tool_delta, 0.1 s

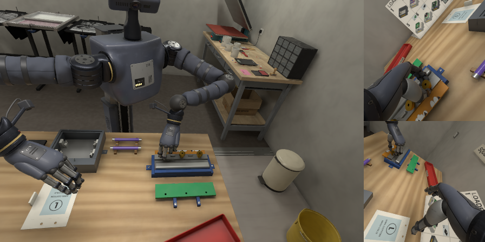R -278 473 295, 0 100 0, 100 0 -8, 96, tips 15 -12 123, 21 106 124, 4 106 125, -13 107 122, -28 104 102. L 4 603 534, 0 100 0, 19 0 98, 20, tips 14 -30 124, 24 -65 125, 6 -64 124, -10 -43 56, -22 -42 51. Base. Camera 670, 8 61 78, 99 -13 0

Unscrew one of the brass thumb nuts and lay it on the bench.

R499500500 L500498500500500443485t503489497i499507498m501504498r500501501l500500500 B500500500
